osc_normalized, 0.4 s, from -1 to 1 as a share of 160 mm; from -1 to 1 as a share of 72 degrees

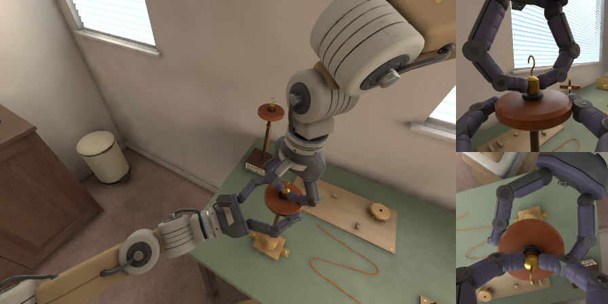R 307 -183 279, 0 0 -100, 86 50 0, 10, tips 0 -14 130, 0 13 130. L 308 -184 263, 8 -99 14, -100 -9 0, 76, tips 0 48 146, 0 -44 147. Base. Head -12 46. Camera 98 -17 655, 68 -14 -72, -21 -98 0

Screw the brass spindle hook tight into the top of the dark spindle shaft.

[0.000, 0.001, -0.005, -0.002, 0.000, -0.055, 0.68, 0.000, -0.049, 0.008, 0.000, 0.054, 0.014, 0.000, 0.000, 0.000, 0.000, 0.000, 0.000, 0.03, 0.000, 0.000, 0.000, 0.000, 0.000, 0.000, 0.000, 0.000, 0.000, 0.000, 0.000]
